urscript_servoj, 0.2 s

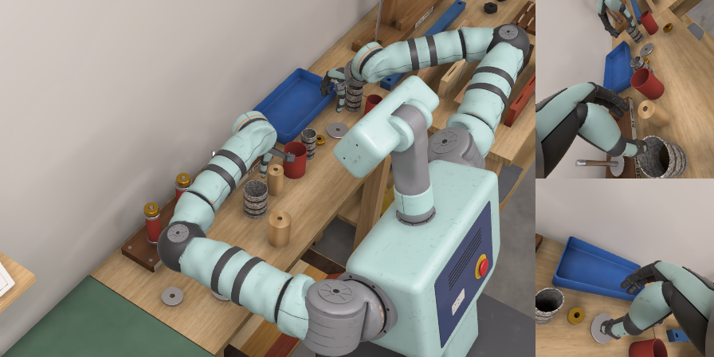R joints 80 112 -68 129 84 -69 103, 490 -398 134, 6 10 -99, 87 -49 1, 54, tips 12 6 105, 18 73 106, 3 73 105. L joints 99 29 -64 96 94 -76 45, 495 -124 132, 0 1 -100, -41 91 1, 49, tips 12 -9 105, 18 -70 106, 3 -70 105. Torso joints 133. Base. Camera -168 884 1350, 38 -58 -72, -82 -57 3
servoj([1.3921, 1.9586, -1.1943, 2.2528, 1.4622, -1.2074, 1.7982]) # right
rq_move(83) # right
set_thumb([0.012, 0.006, 0.105]) # right
set_index([0.018, 0.073, 0.106]) # right
set_middle([0.003, 0.073, 0.105]) # right
servoj([1.7227, 0.5051, -1.1124, 1.6810, 1.6362, -1.3328, 0.7794]) # left
rq_move(100) # left
set_thumb([0.012, -0.009, 0.105]) # left
set_index([0.018, -0.070, 0.106]) # left
set_middle([0.003, -0.070, 0.105]) # left
set_torso([0.133])
set_base([0.000, 0.000, 0.0000])

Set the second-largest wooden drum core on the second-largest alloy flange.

servoj([1.3435, 2.0429, -1.2159, 2.2423, 1.4549, -1.2347, 1.8533]) # right
rq_move(82) # right
set_thumb([0.013, 0.007, 0.105]) # right
servoj([1.7152, 0.3834, -1.1355, 1.5573, 1.5721, -1.2884, 0.7340]) # left
rq_move(99) # left
set_thumb([0.013, -0.008, 0.105]) # left
set_index([0.018, -0.071, 0.106]) # left
set_middle([0.003, -0.071, 0.105]) # left
set_base([0.000, 0.000, 0.0002])
